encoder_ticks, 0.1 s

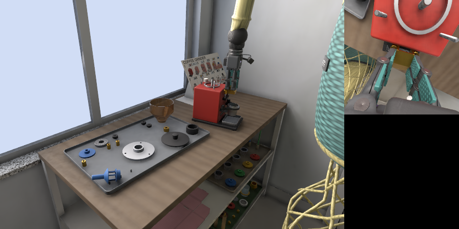R joints 141 20 -25 128 11 -9 -39, 486 -484 990, 0 0 -100, -6 -100 0, 32. Torso joints 786. Base. Camera 301 628 1327, 38 -83 -42, -91 -42 1
3653,2272,1759,3505,2170,1942,1606,32,786,0,0,2048

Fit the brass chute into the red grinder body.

3648,2275,1761,3504,2170,1945,1606,22,786,0,0,2048
